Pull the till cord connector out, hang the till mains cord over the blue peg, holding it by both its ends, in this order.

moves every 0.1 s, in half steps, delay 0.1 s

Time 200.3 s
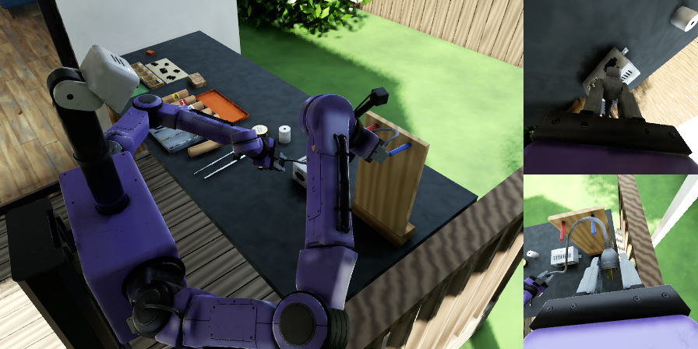C542 R553640421557571541558500419033e508642326 L508728518552577537519447583028e402681531

R500498500502502499500
L500500500
hold
hold
R518514511501502497500 L513500509
R537530525e515518519 L526500519
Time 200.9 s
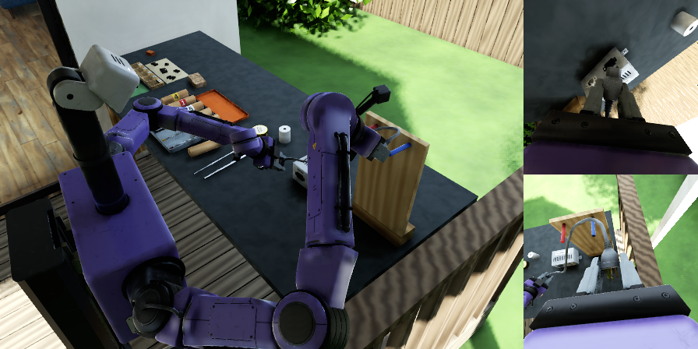C542 R553640421558571541558500418033e508642326 L508728518552577538517447583028e403681531

R554546537503502497500 L538500527
R560556541503502497500 L543500533
R559562539504502494500 L546500534
R552570533504502494500 L546498534
R540580526506500493500 L545498532
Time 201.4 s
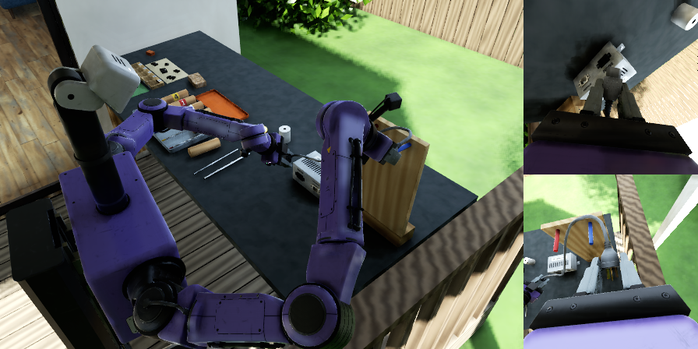C542 R564650428560569541557500418033e512647332 L516728524552577538517448583028e408682530

R531590519506500493500 L547498531
R524596513506500493500 L545500532
R518598510506500493500 L544500529
R518598510504500494500 L536500527
R519596513504500494500 L531498521
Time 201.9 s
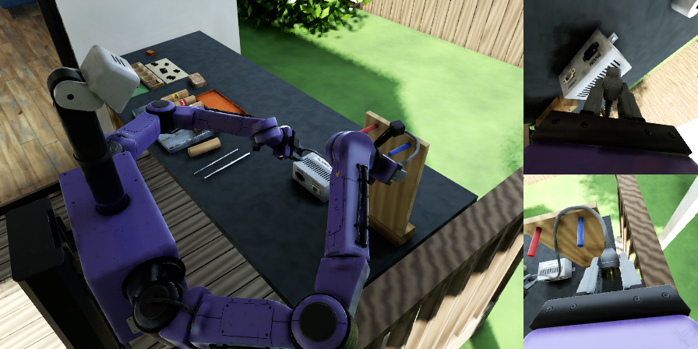C542 R570669432563564543557500418033e515657330 L525728530552577538517448583028e415683528

R524594515502500495500 L527498516
R526592519503500497500e510548507 L523500512
R529590520503500497500 L520500506499502498500
R531588521503500497500 L516500502497502499500
R534588522 L515502495497502497500
